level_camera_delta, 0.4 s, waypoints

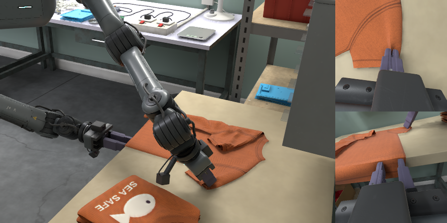R -104 629 951, 91 0 -41, -41 0 -91, 28. L 130 596 752, 50 83 26, 47 -1 -88, 2. Base. Camera 1366, 2 47 88, 100 -4 0

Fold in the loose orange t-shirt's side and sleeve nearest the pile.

R504500503500500500490 L500502500500500500498 B500500500
